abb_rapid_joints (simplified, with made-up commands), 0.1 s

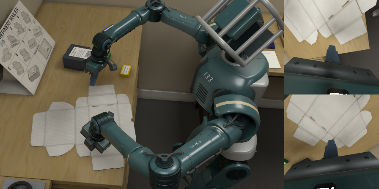R joints 98 29 -100 82 -87 70 -107, 575 -108 1021, 22 16 -96, 32 92 23, 0. L joints 101 49 -110 100 -90 60 -74, 527 204 982, 26 -18 -95, -77 55 -32, 0. Torso joints 433. Base. Camera 319 939 2050, 2 -70 -72, -100 -7 3
T_ROB_R: MoveAbsJ [98.1,29.4,-100.2,82.0,-86.7,69.5,-107.1], v10, fine, tool0;
T_ROB_R: g_MoveTo 0.0;
T_ROB_L: MoveAbsJ [100.8,48.8,-109.7,99.9,-90.5,59.7,-74.2], v10, fine, tool0;
T_ROB_L: g_MoveTo 0.0;
Set_torso [433.4];
Set_base [0.0,0.0,0.0];

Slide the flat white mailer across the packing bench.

T_ROB_R: MoveAbsJ [94.9,31.1,-101.2,77.7,-88.2,63.7,-109.2], v300, fine, tool0;
T_ROB_L: MoveAbsJ [98.7,47.8,-110.1,97.4,-91.5,55.7,-65.5], v150, fine, tool0;
